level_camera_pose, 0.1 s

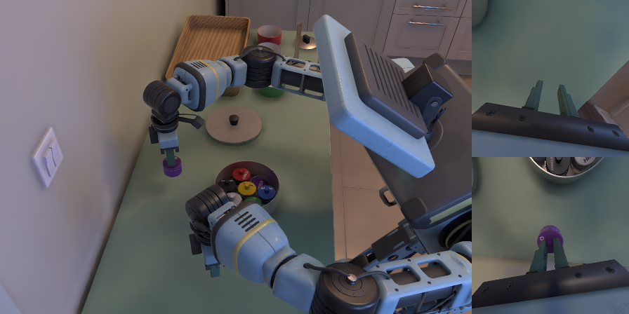R -184 924 905, 0 100 -1, 21 0 -98, 14. L -56 930 574, 0 100 0, 22 0 -97, 30. Base. Camera 1049, 0 71 70, 100 1 0
R454731476500600499521500402014 L486732394500600500522500403030 B500500500

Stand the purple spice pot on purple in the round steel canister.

R467729477501600499521499402009
